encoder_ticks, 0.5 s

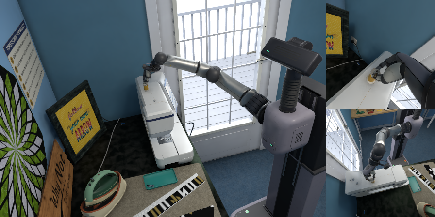R joints 140 66 53 47 71 76 -109, 488 -639 384, 38 1 -93, 2 -100 0, 6, tips 13 26 105, 13 52 106, 6 37 56, -8 35 50. Torso joints 726. Base. Camera 837 703 1127, -26 -78 -57, -92 37 -10
3642,2801,2656,2588,2855,2913,808,6,13,26,105,13,52,106,6,37,56,-8,35,50,726,0,0,2048

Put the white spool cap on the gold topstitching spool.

3636,2823,2649,2618,2847,2900,828,0,13,33,103,14,45,104,6,38,56,-8,35,50,725,0,0,2048
